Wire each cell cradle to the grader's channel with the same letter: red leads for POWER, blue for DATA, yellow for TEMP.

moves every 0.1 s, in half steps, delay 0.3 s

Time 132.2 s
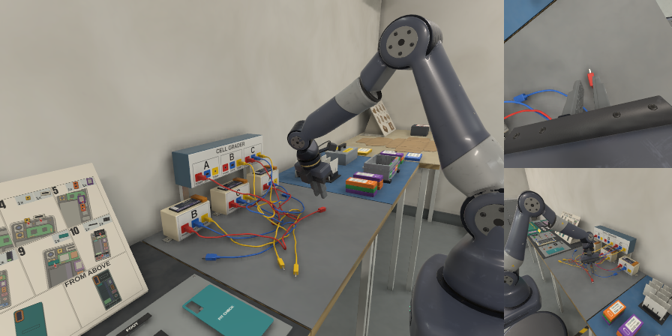C516 R554587469533591525559501419018e580480406

hold
hold
R500500500
hold
R500500500
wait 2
R506508500500502500500
R511520500500504500500
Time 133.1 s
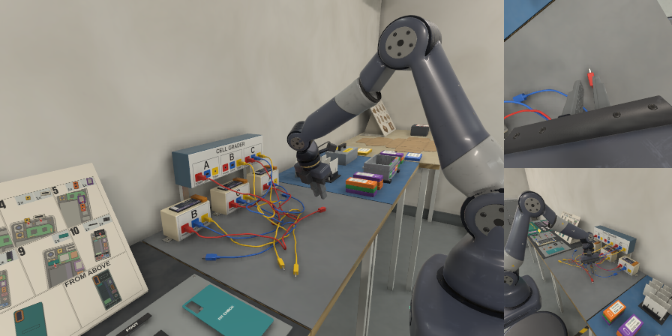C516 R554587469533591525559501419018e579480406

R511536500500504500500
R506546500500504500500
R501548499
R501540499
R501522499
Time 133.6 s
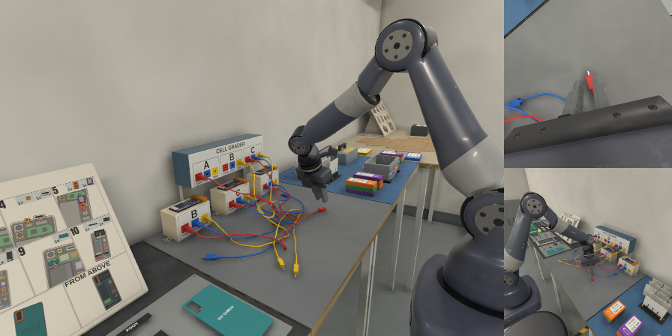C516 R556592469534591524558501418018e578482408

hold
hold
R500500500500500500482
hold
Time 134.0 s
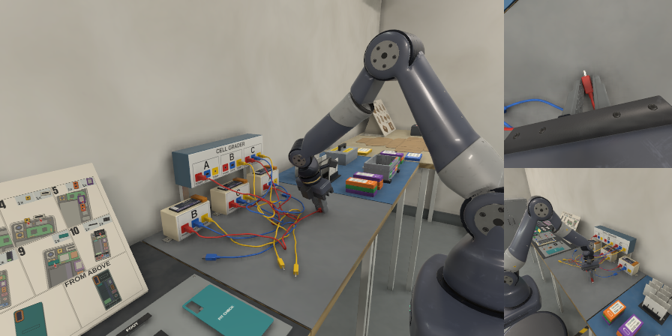C516 R556600469534591524556500417018e575485412

hold
hold
R501488501501498501500
R501470501501494501500
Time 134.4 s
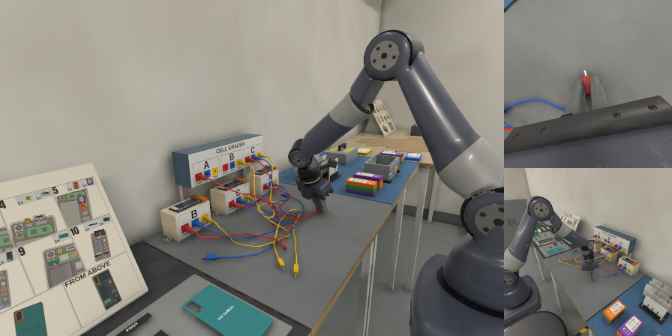C516 R556600469535591524556500417012e575485412

R500454500500486500500
R497444500500474500500
R491442502500466500500
R483444502501462499500
